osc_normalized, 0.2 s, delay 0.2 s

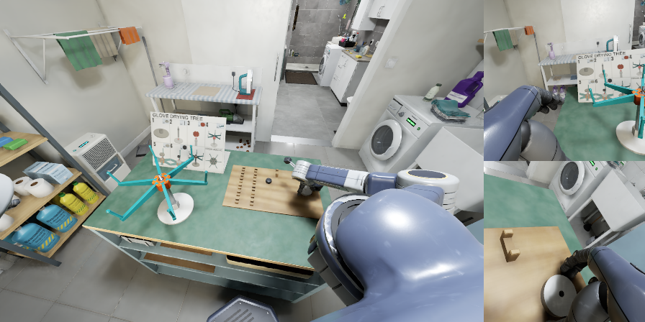R 362 -556 883, 0 0 -100, 1 -100 0, 72, tips 15 3 124, 24 90 126, 6 90 125, -10 40 66, -21 39 59. L 515 349 1169, 15 -58 -80, -92 21 -32, 96, tips 15 12 123, 21 -106 124, 4 -106 125, -13 -107 122, -28 -104 102. Base. Camera 105 -42 1531, 63 -36 -69, -50 -87 0

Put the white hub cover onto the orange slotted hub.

[0.000, 0.000, 0.000, 0.000, 0.000, 0.000, 0.03, 0.000, 0.036, 0.000, 0.000, -0.038, 0.000, 0.000, -0.037, 0.000, 0.000, 0.000, 0.000, 0.000, 0.000, 0.000, 0.000, 0.000, 0.000, 0.000, 0.000, 0.000, -1.00, 0.000, 0.000, 0.000, 0.000, 0.000, 0.000, 0.000, 0.000, 0.000, 0.000, 0.000, 0.000, 0.000, 0.000, 0.000, 0.000, 0.000, 0.000]
